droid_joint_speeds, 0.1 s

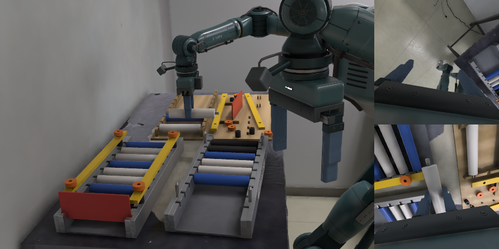R joints 97 49 -102 87 -85 84 49, 515 -287 136, -1 -1 -100, -20 -98 1, 28. L joints 134 83 -107 102 -79 115 -139, 355 458 310, -1 0 -100, 35 -94 0, 110. Torso joints 330. Base. Camera 514 1055 590, 1 -94 -35, -100 1 -6

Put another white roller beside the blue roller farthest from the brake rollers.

[-0.04, -0.38, 0.08, 0.23, -0.02, -0.02, 0.65, 0.80, 0.00, 0.00, 0.00, 0.00, 0.00, 0.00, -0.01, 0.00, 0.000, 0.000, 0.000, 0.00]
